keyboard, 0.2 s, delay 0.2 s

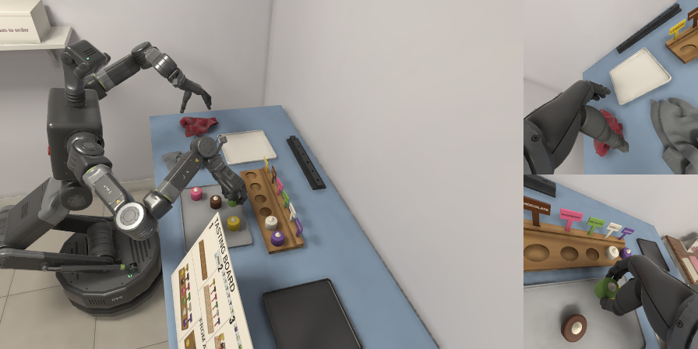R -41 855 849, -1 100 1, 92 1 -40, 35, tips 15 21 124, 23 72 125, 6 72 125, -10 41 61, -22 40 55. L -228 748 1264, 0 100 0, -92 0 -40, 96, tips 15 12 123, 21 -106 124, 4 -106 125, -13 -107 122, -28 -104 102. Base. Camera 1770, 5 66 75, 100 -7 0

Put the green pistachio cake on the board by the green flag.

R> d31 w3 e2 x15 middle 0 -1 0
